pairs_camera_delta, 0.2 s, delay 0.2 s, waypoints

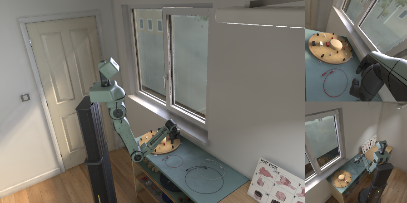R 175 336 1987, 7 91 41, 33 -41 85, 8, tips 22 37 129, 24 75 131, 8 53 90, -13 48 79. Base. Camera 1381, -6 -91 -41

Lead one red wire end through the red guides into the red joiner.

position x=-60 y=+46 z=+24 rotation rx=-0.2 ry=-3.8 rz=-1.4 grip=+1 thumb thumb_x=+0 thumb_y=-1 thumb_z=+0 index index_x=+0 index_y=+0 index_z=-1 middle middle_x=+0 middle_y=+0 middle_z=+0 ring ring_x=+0 ring_y=+0 ring_z=+0 | base forward=+0 left=+0 turn_left=+0.0
